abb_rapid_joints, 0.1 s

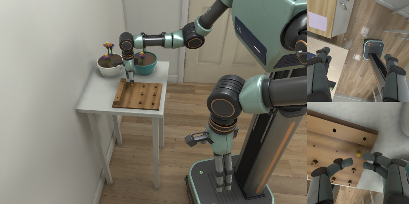R joints 20 19 73 18 -93 84, 515 -380 52, -1 0 -100, 1 -100 0, 20, tips 0 -19 130, 12 18 131, -12 18 130. L joints -14 119 130 -76 61 -50, 372 361 336, 0 0 -100, 0 -100 0, 126, tips 0 75 145, 12 -74 147, -12 -74 147. Torso joints 844. Base. Camera 586 712 931, -12 -71 -69, -98 19 -2
T_ROB_R: MoveAbsJ [19.5,18.9,72.8,17.9,-93.4,84.0], vmax, fine, tool0;
T_ROB_R: g_MoveTo 19.7;
T_ROB_R: Set_thumb [0.0,-18.8,129.8];
T_ROB_R: Set_index [11.5,17.9,130.9];
T_ROB_R: Set_middle [-11.5,18.1,130.2];
T_ROB_L: MoveAbsJ [-13.7,119.3,130.0,-75.9,60.8,-50.1], vmax, fine, tool0;
T_ROB_L: g_MoveTo 126.1;
T_ROB_L: Set_thumb [0.0,75.1,145.4];
T_ROB_L: Set_index [11.5,-74.1,146.5];
T_ROB_L: Set_middle [-11.5,-74.1,146.5];
Set_torso [844.4];
Set_base [0.0,0.0,0.0];

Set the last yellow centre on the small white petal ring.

T_ROB_R: MoveAbsJ [19.9,18.3,70.4,17.1,-91.5,84.6], vmax, fine, tool0;
T_ROB_R: g_MoveTo 20.0;
T_ROB_R: Set_thumb [0.0,-19.3,129.2];
T_ROB_R: Set_index [11.5,18.1,131.2];
T_ROB_R: Set_middle [-11.5,18.3,130.3];
T_ROB_L: MoveAbsJ [-13.8,119.4,129.9,-75.9,60.7,-50.1], vmax, fine, tool0;
